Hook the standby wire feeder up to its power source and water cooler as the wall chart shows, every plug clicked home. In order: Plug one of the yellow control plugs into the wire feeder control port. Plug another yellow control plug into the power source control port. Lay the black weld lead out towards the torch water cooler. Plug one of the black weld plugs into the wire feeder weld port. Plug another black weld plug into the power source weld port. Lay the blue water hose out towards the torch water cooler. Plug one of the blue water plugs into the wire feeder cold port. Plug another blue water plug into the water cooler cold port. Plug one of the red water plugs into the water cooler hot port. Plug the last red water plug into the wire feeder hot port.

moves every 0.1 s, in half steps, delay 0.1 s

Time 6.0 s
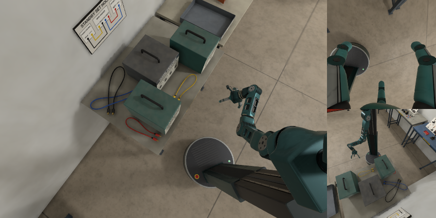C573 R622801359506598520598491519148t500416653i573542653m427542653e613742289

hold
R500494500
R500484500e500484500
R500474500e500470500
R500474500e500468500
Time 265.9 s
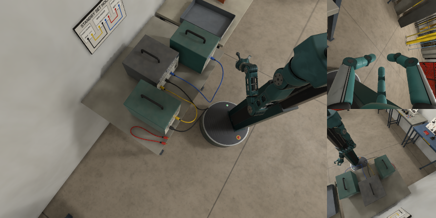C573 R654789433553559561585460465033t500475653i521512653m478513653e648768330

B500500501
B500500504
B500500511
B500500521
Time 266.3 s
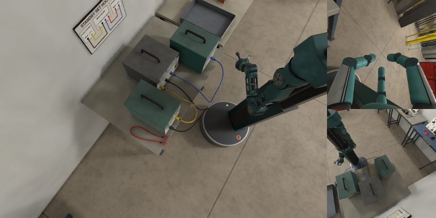C573 R653789433552559562585460466033t500475653i521512653m478513653e648768330

B500500530
B500500538
B501500545
R498500499 B501500552
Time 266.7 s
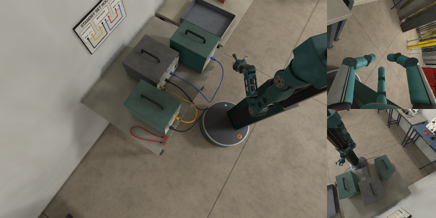C573 R643789431545559567588460477033t500475653i521512653m478513653e650768328

B500500559
B500500565
B501500570
B501500575
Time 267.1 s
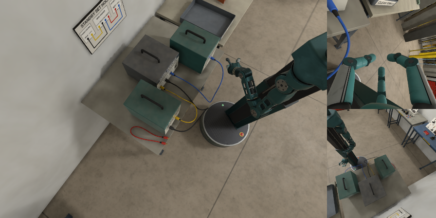C573 R629789426533559574591460492033t500475653i521512653m478513653e654768326

B501500580
B501500582
B501500585
B501500587
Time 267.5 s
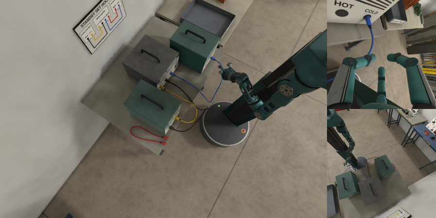C573 R612789416515559579590459513033t500475653i521512653m478513653e659768323

B501500587
B501499587
B501499586
B501499584
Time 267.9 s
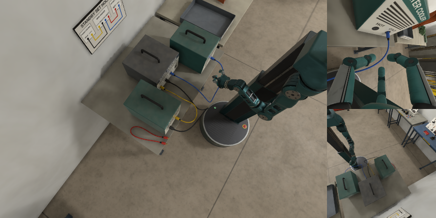C573 R597789400494559581584459535033t500475653i521512653m478513653e665768323

B501499580
B501499576
B502499572
B502499567
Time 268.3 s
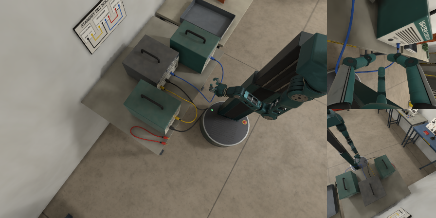C573 R586789382475559577573460555033t500475653i521512653m478513653e671768323

B501499561
B501499555
B501499547
B501499539
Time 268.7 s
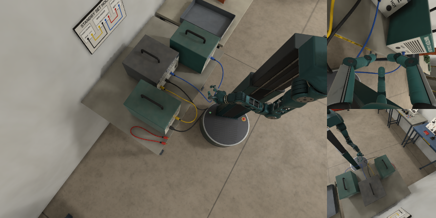C573 R582789370464559573565460565033t500475653i521512653m478513653e675768324

B500499531
B500499523
R499500502 B501499514
hold
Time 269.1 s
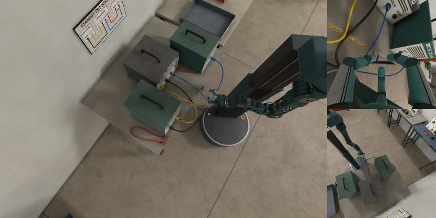C573 R580789364459559570560460569033t500475653i521512653m478513653e676768325

B503499500
B506499497
B510499494
B515499492
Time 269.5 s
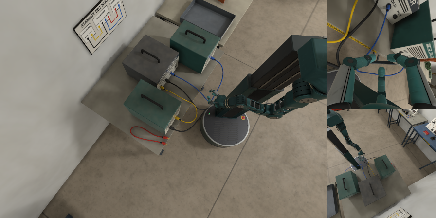C573 R580789364460559570561460568033t500475653i521512653m478513653e676768323

B519499490
B523499490
B527499489
B532499488
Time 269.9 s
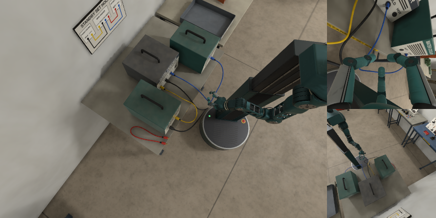C573 R580789359465559573565460564033t500475653i521512653m478513653e673768313

B536499486
B540499483
B544500480
R500500500 B547500478
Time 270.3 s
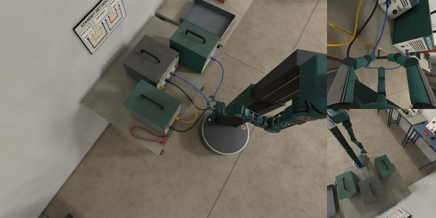C573 R579789350470559575570460559033t500475653i521512653m478513653e667768296

B550500473
B554500468
B557500465
B560499461
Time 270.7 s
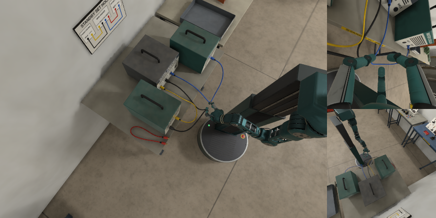C573 R575789335479559578576460551033t500475653i521512653m478513653e658768274

B562499458
B565499456
B568499453
B570498449
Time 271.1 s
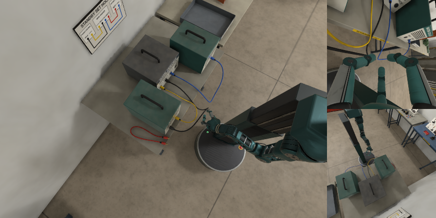C573 R570789322488559580581460542033t500475653i521512653m478513653e644768249

B572498446
B574497445
B575497444
B576497444
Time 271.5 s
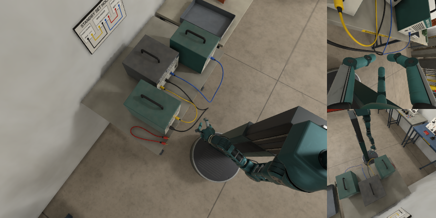C573 R562789306501559581587460529033t500475653i521512653m478513653e624768223

B578497444
B579496442
B579496441
B579496443
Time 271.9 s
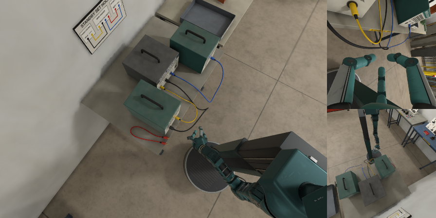C573 R551789292514559580590460514033t500475653i521512653m478513653e598768200

R499500502 B579496444
B579496443
B578496444
B578496444
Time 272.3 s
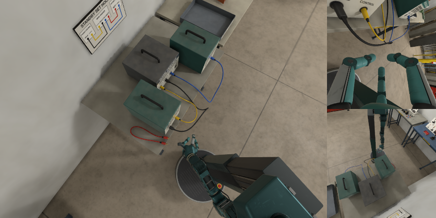C573 R536789277528559576591460497033t500475653i521512653m478513653e569768180

B577496445
B576496446
B574496448
B572496449
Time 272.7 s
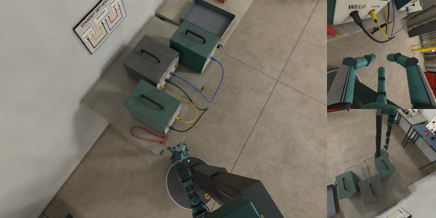C573 R522789269539559571590460484033t500475653i521512653m478513653e538768166

B570496450
B569496452
B566497455
B564497457
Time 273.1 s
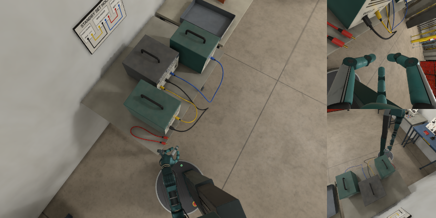C573 R508789262548559565587460472033t500475653i521512653m478513653e508768158

B560497457
B557497459
B554498462
B551498465
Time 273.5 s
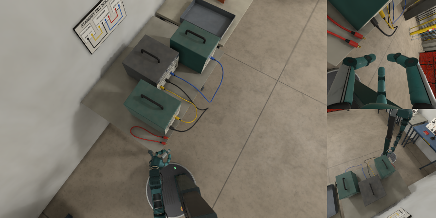C573 R494789258556559558583459461033t500475653i521512653m478513653e483768155

B548498467
R500500500 B544498469
B540498473
B536499476
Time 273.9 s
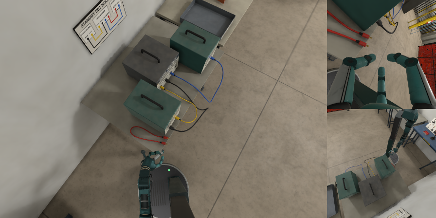C573 R484789255562559553579459453033t500475653i521512653m478513653e463768154

B533499480
B528499482
R500500500 B524499484
B519499488
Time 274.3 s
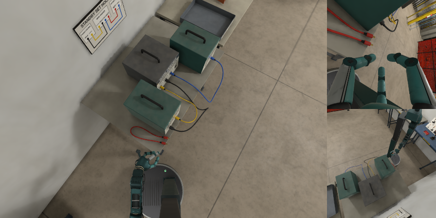C573 R477789255565559549576459449033t500475653i521512653m478513653e450768155

B515499491
B511500494
B507500496
hold
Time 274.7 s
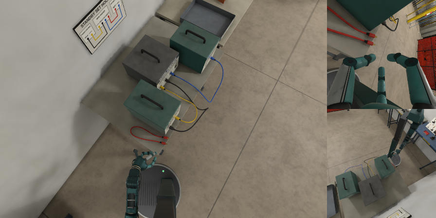C573 R473789255565559548575459447033t500475653i521512653m478513653e444768155

hold
hold
R506514522500516500500 B500500500
R508530544500532500500
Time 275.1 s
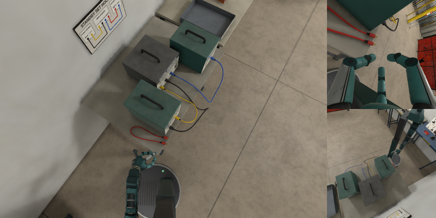C573 R474790256567559545573460445033t500475653i521512653m478513653e445768157

R506536559500538500500
R506536559500538500500
R509536556500538500500
R511536552500538500500
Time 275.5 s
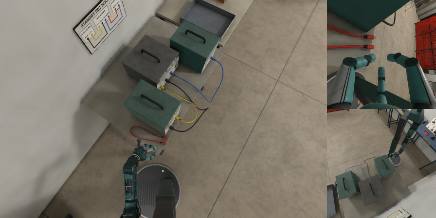C573 R476798267577559525554459427033t500475653i521512653m478513653e445769175

R510536550502538501500
R509540547502538501500
R511548541499536502500
R510548532499532502500
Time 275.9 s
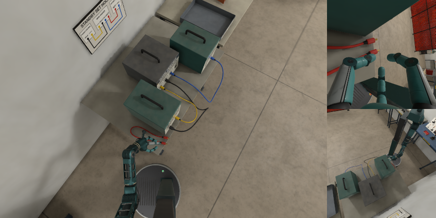C573 R478806276581559503532459415033t500475653i521512653m478513653e443765194

R508532516500520500500
R503512503502508501500
hold
hold
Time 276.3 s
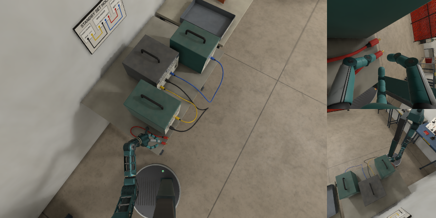C573 R479811278581559495524460412033t500475653i521512653m478513653e443763200

hold
hold
R529508499
R554516496
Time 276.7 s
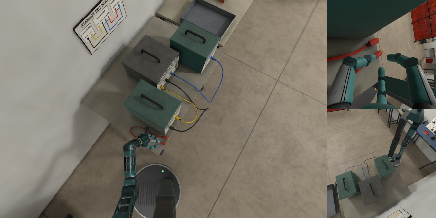C573 R483812278581559495524460412033t500475653i521512653m478513653e443763200

R552532494500502500500
R534544497
R516544498
R504538500t500503500i497499500m503499500
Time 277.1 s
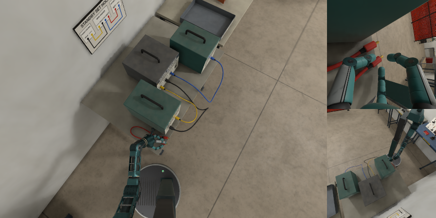C573 R489819277581559494523459412033t500475653i521512653m478513653e446763201

R500522500t500509500i493496500m507496500
R500510500t500512500i490494500m511494500
R501508498t500503499i495497498m505497498
R500508500t500506495i491495494m510494494
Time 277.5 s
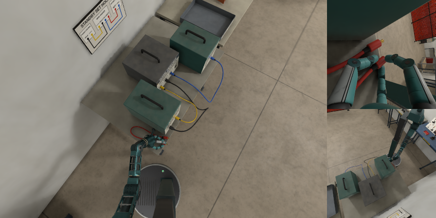C573 R489822277581559495523460412018t500482654i513508652m483510654e446762202

Rt500511493i488493491m516491490
Rt500512494
Ri492496496
Ri494496497
hold
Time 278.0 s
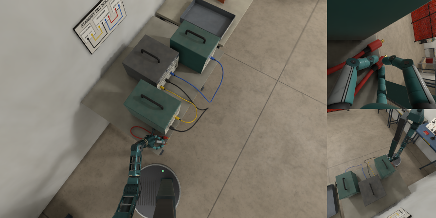C573 R489822277581558495523459412015t500482651i510506649m484509652e446762202

hold
R499502497
R499490497e500484500
R500472500i494496497m514490491e499466502
R499454502500500500500t500510496i497498499m512491493e501454503
R501444498t500508496i500499500m510493494e501456498
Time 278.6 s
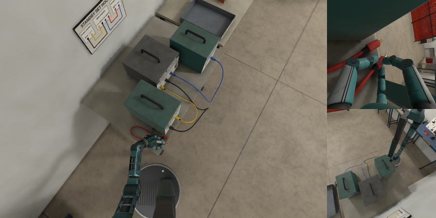C573 R489818278581559495523459412015t500482651i509505649m484509652e446757202

R501444498m510492494e499456497
R500450500t500508496i500499500m510492494e501456498
R500456500i499499500m510492494e500456500
R500456500i499499500m509492494e500456500
